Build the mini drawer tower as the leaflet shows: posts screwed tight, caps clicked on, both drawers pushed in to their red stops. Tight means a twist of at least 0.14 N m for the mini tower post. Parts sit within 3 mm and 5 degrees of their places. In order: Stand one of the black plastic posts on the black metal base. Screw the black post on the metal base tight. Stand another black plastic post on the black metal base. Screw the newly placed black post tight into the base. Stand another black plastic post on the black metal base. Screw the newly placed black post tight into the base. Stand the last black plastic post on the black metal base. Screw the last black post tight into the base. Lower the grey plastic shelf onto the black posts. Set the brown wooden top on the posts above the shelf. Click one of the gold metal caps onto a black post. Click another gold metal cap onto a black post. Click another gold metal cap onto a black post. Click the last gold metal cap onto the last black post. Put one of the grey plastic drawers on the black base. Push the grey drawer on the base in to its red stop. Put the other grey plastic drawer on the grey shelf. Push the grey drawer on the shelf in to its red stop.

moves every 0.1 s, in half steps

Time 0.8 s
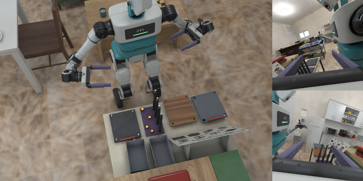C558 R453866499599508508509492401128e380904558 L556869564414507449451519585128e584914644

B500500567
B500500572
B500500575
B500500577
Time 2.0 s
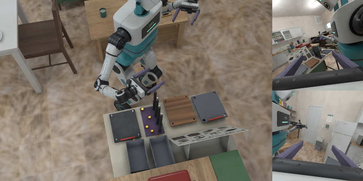C558 R523866500577508563564492423128e431904506 L570869613459507409411519542128e547914695

B500500523
R499500499 B500500512
R497500500 L500500497 B504500502
B513500496
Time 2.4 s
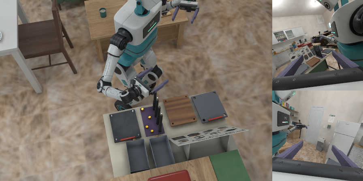C558 R527866501575508565566492425128e436904504 L571869614461507408410519539128e544914697

B525500493
B537500491
B547499489
B555499487
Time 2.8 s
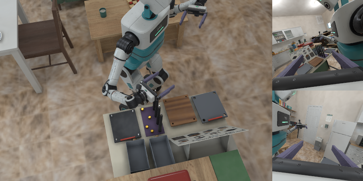C558 R536866492577508563564492423128e445904497 L583869604459507409411519542128e559914686

B560499486
R501500499 B563499485
B563499485
B560500485
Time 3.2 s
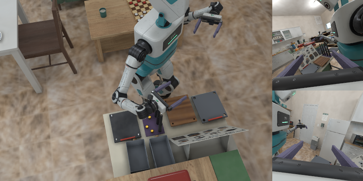C558 R554866471580508559560492420128e462904482 L607869580454507411413519546128e584914667

B554500486
B547499488
B537499491
B526500494
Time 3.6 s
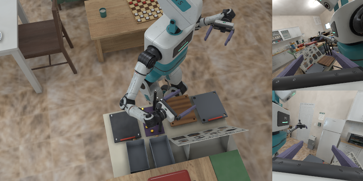C558 R566867457582508557557492418128e474904471 L622869565451507413415519549128e604914651

B513500497
B503500496
B498500490
B498500479
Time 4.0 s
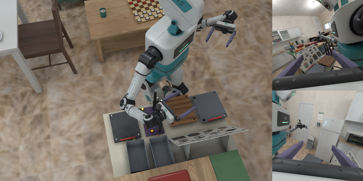C558 R564866456583508555555492417128e475904470 L623869562449507414416519551128e607914647

B498500468
R499502499 B497500457
R497500500 B496500448
B496501440
